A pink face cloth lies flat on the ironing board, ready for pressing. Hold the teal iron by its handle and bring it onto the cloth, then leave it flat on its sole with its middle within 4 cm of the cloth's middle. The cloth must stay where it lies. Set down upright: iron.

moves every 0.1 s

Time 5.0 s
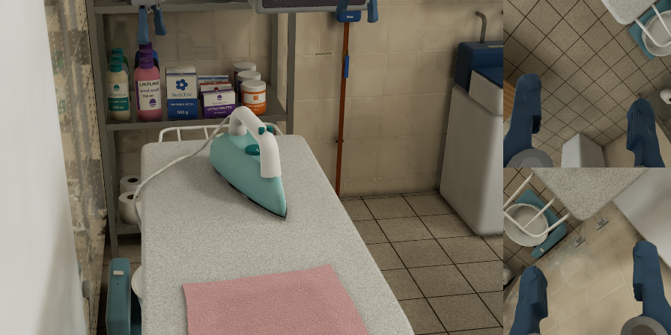C525 R447591603502600496471497404072e484509646 L554582610491600501435493576072e596512658

hold
R507501495499503499500
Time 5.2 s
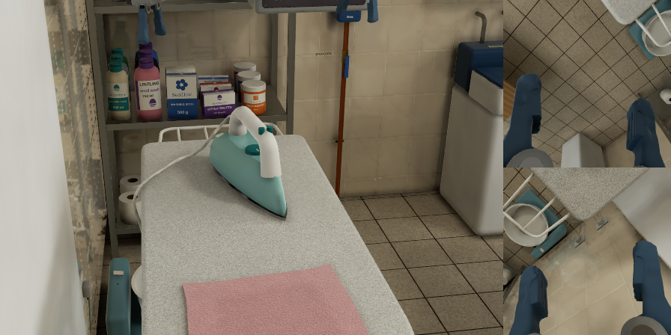C525 R447591603502600496471496404072e484509646 L554582610491600501435493576072e596512658

R518503488497508498500
R531506479494514496500
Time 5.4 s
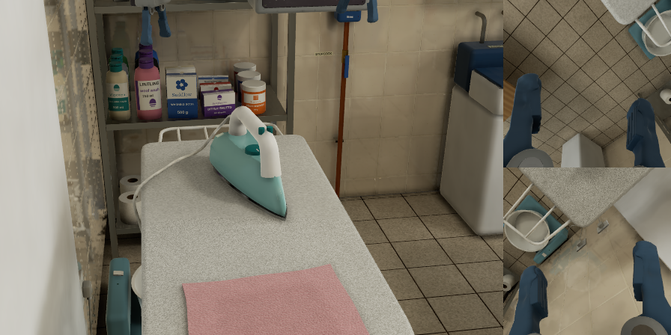C525 R451592600503600493465495406072e484509646 L554582610491600501435493576072e596512658

R541508472492519494500
R547509468491522493500
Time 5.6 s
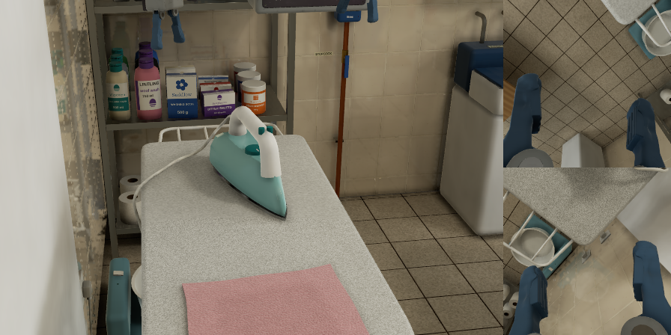C525 R458593595506599488454492412072e485509646 L554582610491600501435493576072e595512658

R549510466491523493500
R550511466490523493500
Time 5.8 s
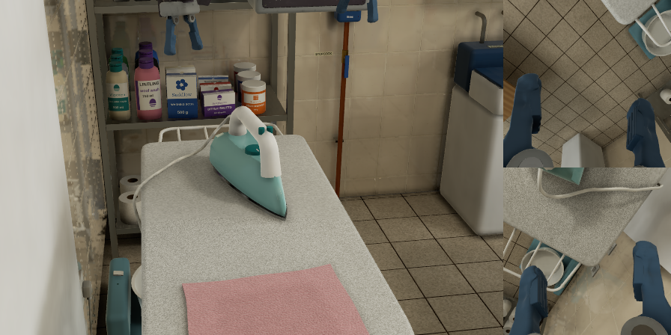C525 R467595589507598482441490420072e487509646 L554582610491600501435493576072e595512658

R551512466490523493500
R551512466490523493500
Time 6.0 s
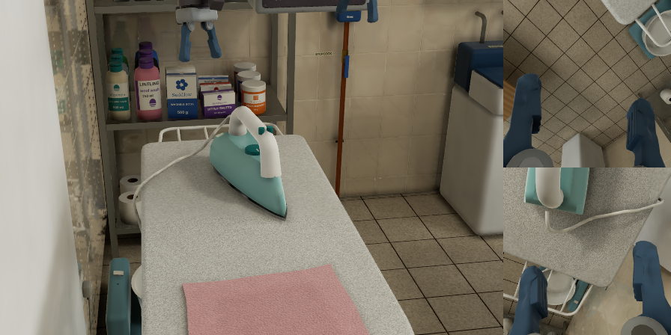C525 R474597584508597477433488427072e490510645 L554582610491600501435493576072e595512658

R550512466490524492500
R548512467490523492500e512510491
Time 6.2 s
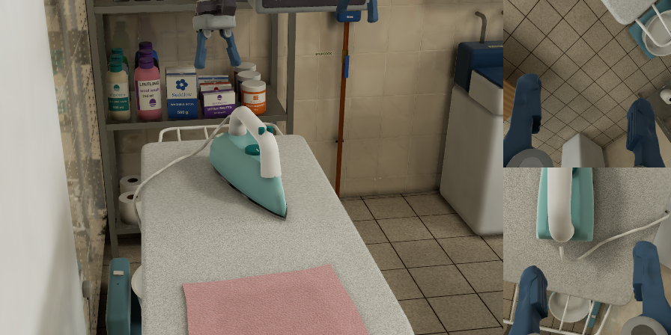C525 R483599578508595470422487438072e492512643 L554582610491600501435493576072e595512658

R546513468490522493500e505509490
R541512472491519494500e500509490
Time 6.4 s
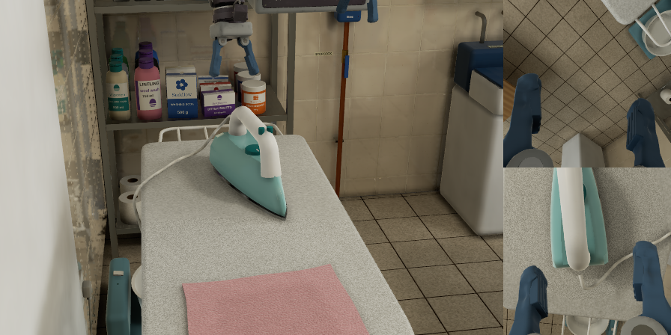C525 R493602571508592462412488453072e494514641 L554582610491600501435493576072e595512658

R534509476492516495500e499509490
R523506484494511497500e499507492
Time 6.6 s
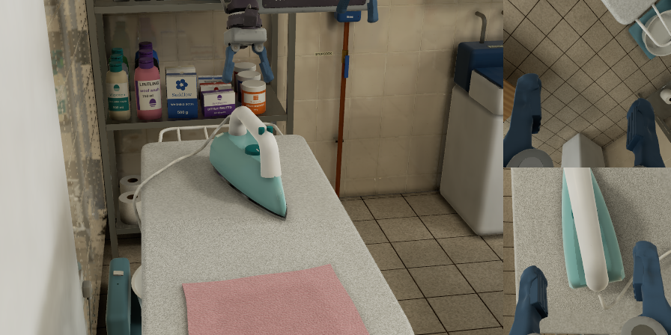C525 R499604567507590458408489462072e494515639 L554582610491600501435493576072e595513658

R512503492497506498500e500503496
Re500501498
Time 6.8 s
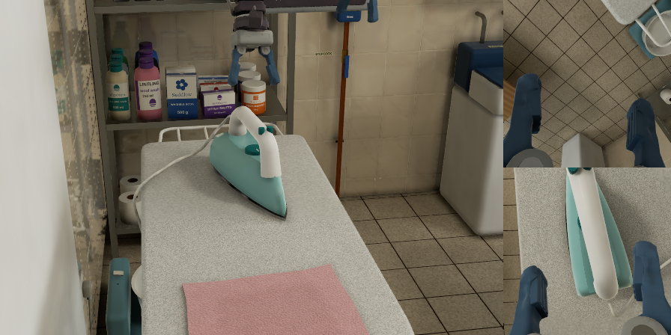C525 R501604566506590456407489465072e494516638 L554582610491600501435493576072e595512658

hold
hold
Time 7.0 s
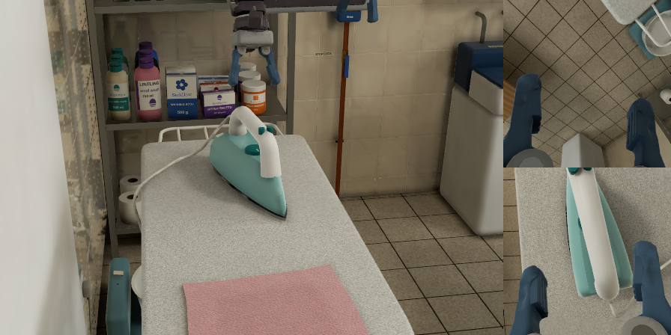C525 R501604566506590456407490465072e494516638 L554582610491600501435493576072e596512658

R500508492e496507492
R499517484499500501500e491516483
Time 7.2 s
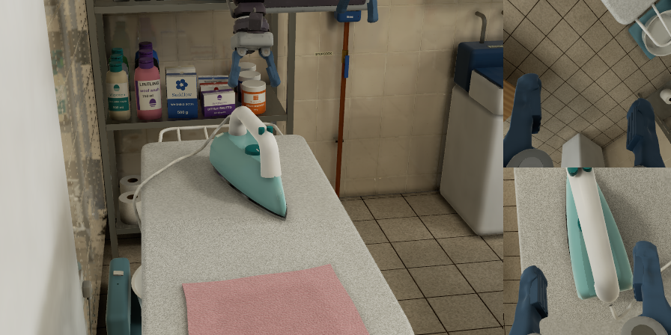C525 R501605565506590456407490465072e493517638 L554582610491600501435493576072e596512658

R500527477e488526475
R500533475e487532473
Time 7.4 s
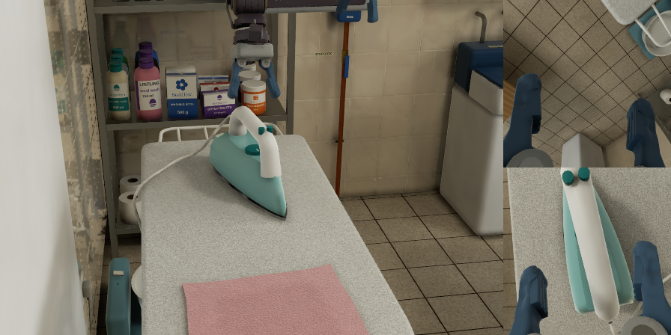C525 R501611560506589456407489465072e491521633 L554582610491600501435493576072e596512658

R501534477e488533474
R500531480499500500460e490532478
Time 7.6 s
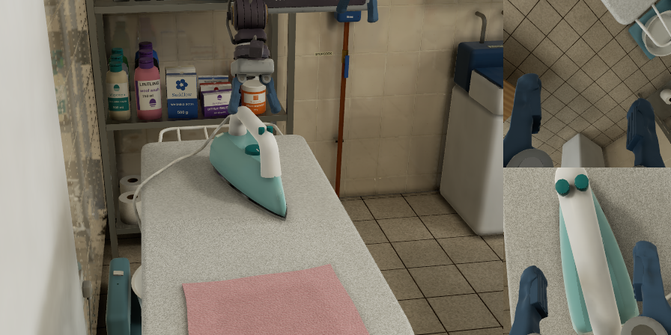C525 R501616557506589456407489465072e489527628 L554582610491600501435493576072e596512658

R501525485499500500460e493526484
R501520490499500500460e496520489
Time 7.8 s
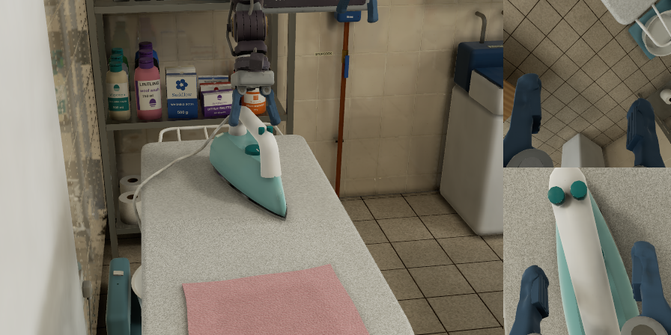C525 R501621554505589455407488466067e488532625 L554582610491600501435493576072e596513658

R500512494500500500460e498512494
R500505497500500500460e499505497
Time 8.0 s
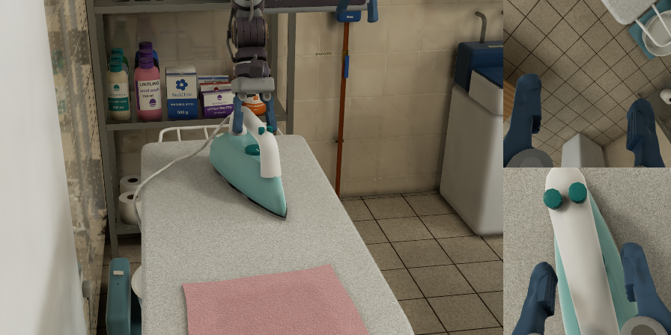C525 R501623553505589455407488466050e487535624 L554582610491600501435493576072e595512658

R500501499500500500460e499502499
R500500500500500500460
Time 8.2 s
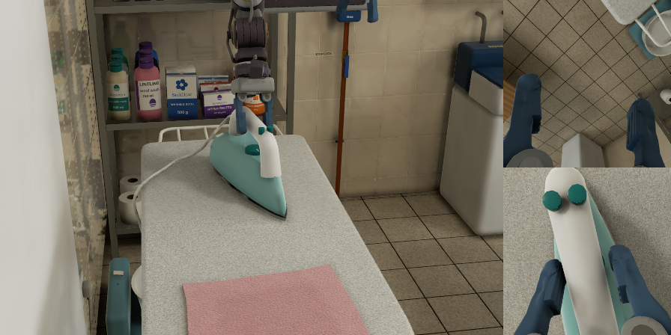C525 R501623552505589455407488466037e487535624 L554582610491600501435493576072e596512658

R500500500500500500464
hold
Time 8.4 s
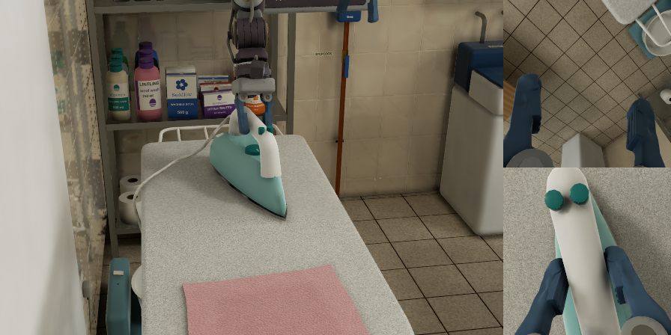C525 R501624553506589455407489465029e487536624 L555582610491600501435493576072e596513658

hold
hold
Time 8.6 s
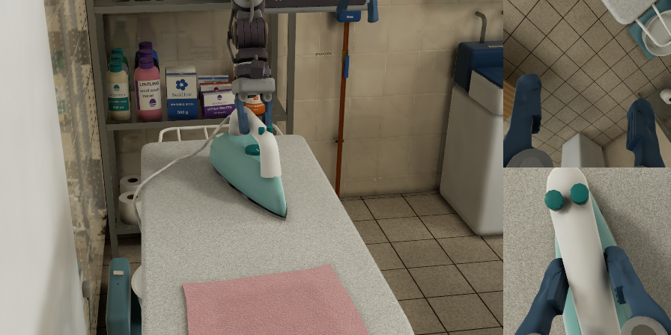C525 R501624553506589455407489465028e487536624 L555582610491600501435493576072e596513658

hold
R499493500
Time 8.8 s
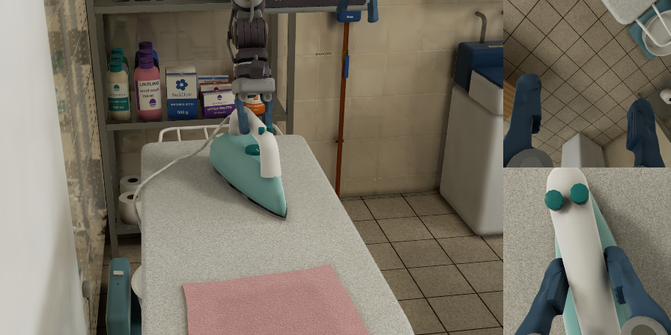C525 R501624553506589455407489465028e487536624 L555582610491600501435493576072e595513658

R498485499e493492503
R498472497e491486506
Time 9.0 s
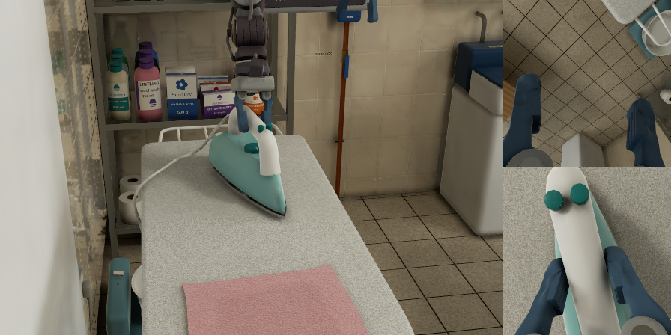C525 R501623553505590456407488465028e486535624 L554582610491600501435493576072e595513658

R497462493
R494458490
